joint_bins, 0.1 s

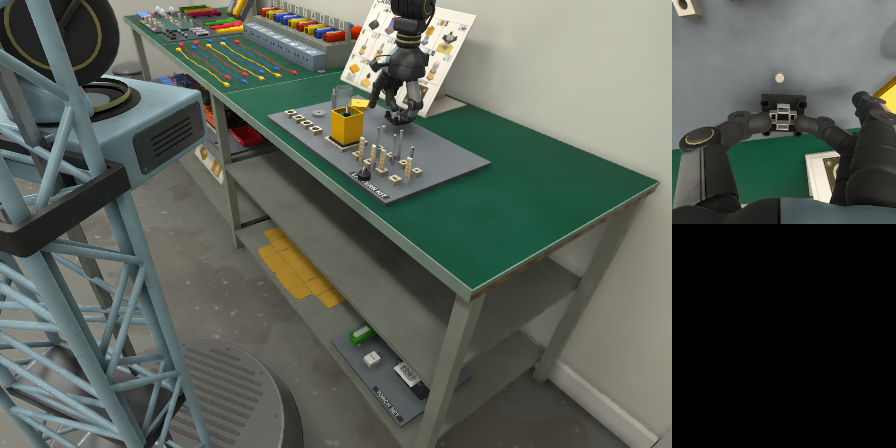R joints 33 52 13 89 -14 40 -59, 740 -304 855, 2 2 -100, 71 70 2, 28, tips 0 -28 158, 30 97 175, 0 23 160, -30 109 169. Torso joints 537. Camera -335 -523 1288, 75 27 -60, 36 -93 2

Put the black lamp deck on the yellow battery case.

126 122 125 135 133 126 141 22 128 128 128 128 128 128 128 128 128 128 128 128 128
